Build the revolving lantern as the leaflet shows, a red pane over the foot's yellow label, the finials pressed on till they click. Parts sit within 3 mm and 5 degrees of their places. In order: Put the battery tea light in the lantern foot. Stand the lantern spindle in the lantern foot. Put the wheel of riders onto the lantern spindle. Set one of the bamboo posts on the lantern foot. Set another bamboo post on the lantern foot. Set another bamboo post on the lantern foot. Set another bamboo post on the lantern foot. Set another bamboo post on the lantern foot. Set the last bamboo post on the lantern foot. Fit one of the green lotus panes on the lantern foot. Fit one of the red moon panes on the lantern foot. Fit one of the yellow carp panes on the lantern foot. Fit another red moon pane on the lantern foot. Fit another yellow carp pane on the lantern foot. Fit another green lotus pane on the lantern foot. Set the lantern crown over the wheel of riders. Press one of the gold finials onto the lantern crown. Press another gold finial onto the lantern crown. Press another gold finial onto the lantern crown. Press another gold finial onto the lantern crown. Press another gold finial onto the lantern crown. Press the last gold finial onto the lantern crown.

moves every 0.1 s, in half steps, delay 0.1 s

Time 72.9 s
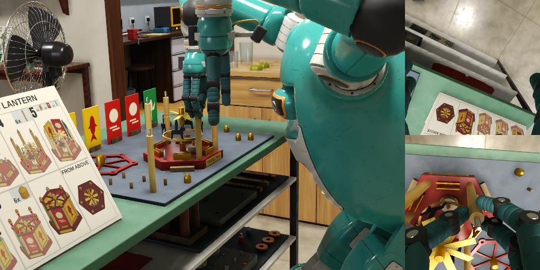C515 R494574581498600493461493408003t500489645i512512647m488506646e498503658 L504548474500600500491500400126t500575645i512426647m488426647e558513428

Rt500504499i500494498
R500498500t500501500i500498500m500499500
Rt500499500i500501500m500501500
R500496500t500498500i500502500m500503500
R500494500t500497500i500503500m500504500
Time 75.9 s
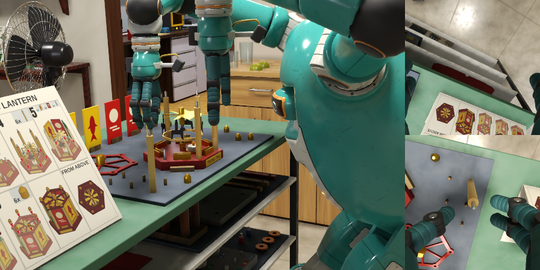C515 R469568540499600495475495403040t500471645i512528647m488528646e488505615 L504548474500600500491500400126t500575645i512426647m488426647e558513428

R496518501i500495500m500496500
R498532499t500505500i500495500m500496500
R500544500t500505500i500495500m500496500
R500544500i500495500m500496500
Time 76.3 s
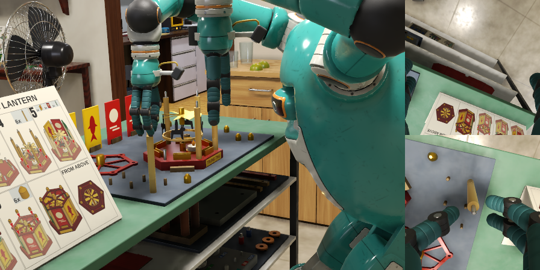C515 R468574540499600495475495403029t500477645i512522647m488523646e487508615 L504548474500600500491500400126t500575645i512426647m488426647e558513428

R500536500t500504500i500495500m500496500
R500520500t500504500i500495500m500496500
Rt500504500i500495500m500496500
Rt500504500i500495500m500496500
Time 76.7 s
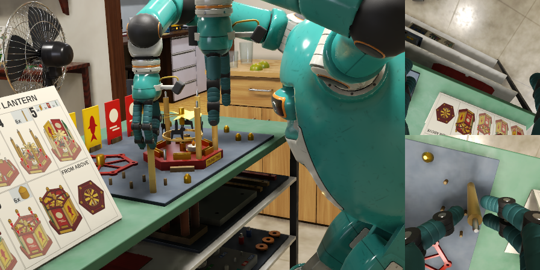C515 R468580540499600495475495403018t500482645i512516647m488519646e486512615 L504548474500600500491500400126t500575645i512426647m488426647e558513428

Rt500504500i500495500m500496500
Rt500504500i500495500m500496500
Rt500504500i500495500m500496500
Rt500504500i500495500m500496500
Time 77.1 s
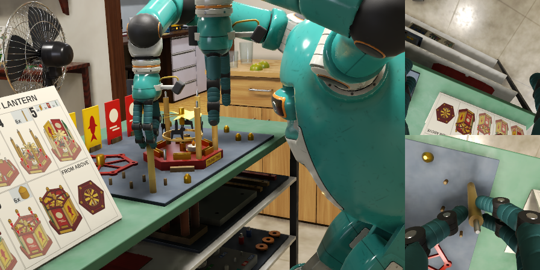C515 R468580540499600495475495403009t500487645i512511647m488514646e486512615 L504548474500600500491500400126t500575645i512426647m488426647e558513428

Rt500499500i500495500m500495500
Rt500502499i500498499m500499499
Rt500506497i500497498m500497498
Rt500511496i500495497m500495498
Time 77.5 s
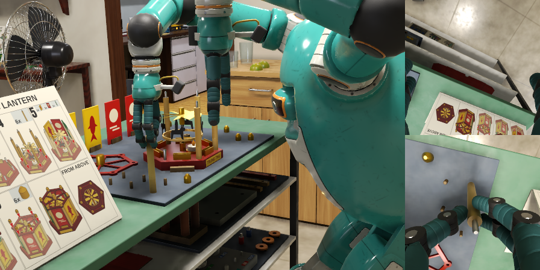C515 R468580540499600495475495403006t500487646i512508647m488512647e486512615 L504548474500600500491500400126t500575645i512426647m488426647e558513428

R500494500t500510496m500494498
R500484500i500494498m500493498
R500470500m500491497
R499458502499498502500i500497499e508474502
